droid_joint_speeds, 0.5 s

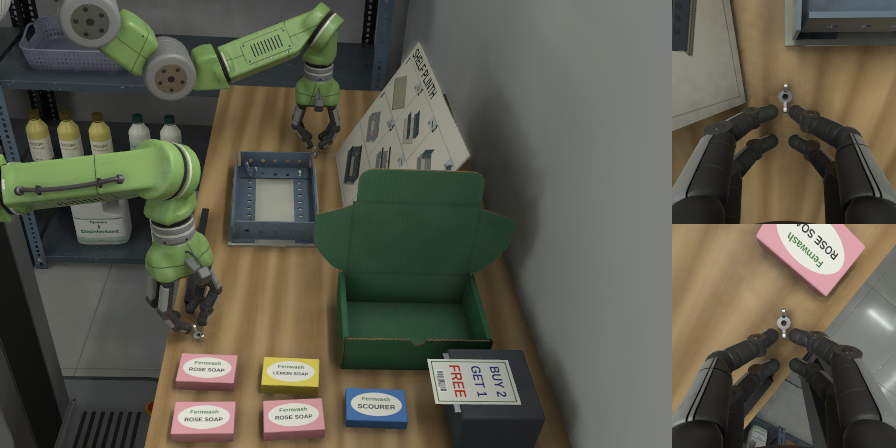R joints -3 -63 71 90 136 116 -73, 317 -210 25, 7 -10 -99, -81 -59 0, 10, tips 19 -13 147, 18 13 147, -18 13 146, -18 -13 147. L joints 17 11 23 73 128 138 110, 520 332 28, 0 0 -100, -100 1 0, 10, tips 18 12 147, 18 -14 146, -18 -14 146, -18 13 146. Torso joints 818. Base. Camera 467 -964 791, 7 79 -61, 100 -4 6

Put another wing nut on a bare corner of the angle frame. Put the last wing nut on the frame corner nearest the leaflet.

[0.00, 0.05, -0.08, 0.03, -0.01, 0.01, -0.01, 1.00, 0.000, 0.007, 0.000, 0.000, -0.008, 0.001, 0.000, -0.017, 0.000, 0.000, 0.017, 0.000, 0.00, -0.01, 0.03, -0.06, 0.04, -0.06, 0.04, 1.00, 0.000, -0.009, 0.000, 0.000, 0.009, 0.000, 0.000, 0.016, 0.000, 0.000, -0.017, 0.000, -0.005, 0.000, 0.000, 0.000]
